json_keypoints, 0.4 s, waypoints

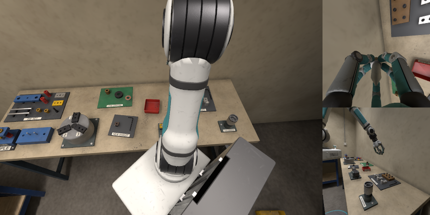R 426 -425 259, 38 -43 -82, 34 89 -31, 24, tips 0 -20 146, 19 -6 146, 11 16 145, -11 16 145, -19 -6 145. Camera -8 135 842, 40 -40 -82, -71 -71 0
{"arm": {"points": [380.6, -373.3, 357.0, 418.6, -444.7, 265.7, 433.6, -406.0, 252.1], "thumb": [0.0, -20.4, 145.9], "index": [18.9, -5.7, 145.5], "middle": [11.2, 16.3, 145.3], "ring": [-11.0, 15.8, 144.9], "little": [-19.0, -5.7, 145.3]}}

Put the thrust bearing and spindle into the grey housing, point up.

{"arm": {"points": [278.0, -461.3, 355.2, 299.8, -534.9, 261.8, 315.1, -512.2, 252.0], "thumb": [0.0, -5.9, 138.0], "index": [1.0, -0.3, 135.4], "middle": [0.4, 3.2, 136.4], "ring": [-0.8, 0.6, 134.1], "little": [-0.5, -1.5, 134.6]}}
